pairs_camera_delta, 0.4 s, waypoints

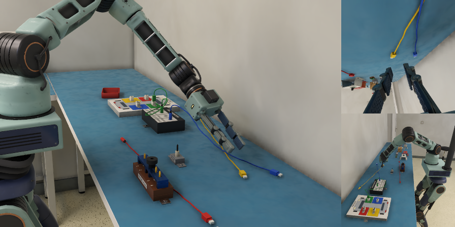R 178 85 1074, 50 75 -43, 78 -17 60, 32. Base. Camera 479, 2 -95 -30

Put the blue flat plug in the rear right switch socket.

position x=+87 y=+36 z=-4 rotation rx=-0.1 ry=-2.9 rz=-0.8 | base forward=+0 left=+0 turn_left=+0.0
